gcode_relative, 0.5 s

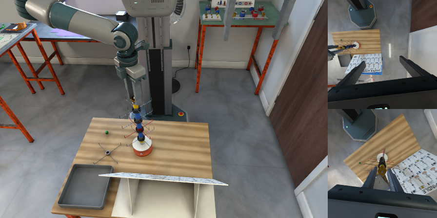R 604 -47 348, 0 0 -100, 75 66 0, 38. L 667 320 633, 0 0 -100, 0 100 0, 128. Base. Camera 1226 86 898, -71 -2 -70, 0 100 -3

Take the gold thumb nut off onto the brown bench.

T1 G91 G1 X0.6 Y0.2 Z0.1 A0.3 B-0.2 C2.9 S0.3
